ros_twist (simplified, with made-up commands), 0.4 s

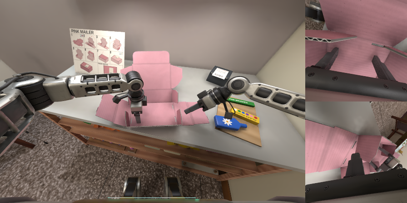R 400 -166 69, 1 68 -74, -69 54 49, 0. L 426 72 15, 0 2 -100, 100 7 0, 88. Base. Head 0 49. Camera 115 0 459, 66 0 -75, 0 -100 0

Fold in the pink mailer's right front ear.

right_twist: {linear: {x: 0.073, y: -0.014, z: 0.128}, angular: {x: -0.98, y: -0.53, z: 0.94}}
right_gripper: {position: 0.023}
left_twist: {linear: {x: 0.000, y: 0.000, z: 0.000}, angular: {x: 0.00, y: 0.00, z: 0.00}}
left_gripper: {position: 0.089}
cmd_vel: {linear: {x: 0.000, y: 0.000}, angular: {z: 0.000}}
head: {pan: 0.00, tilt: 0.00}
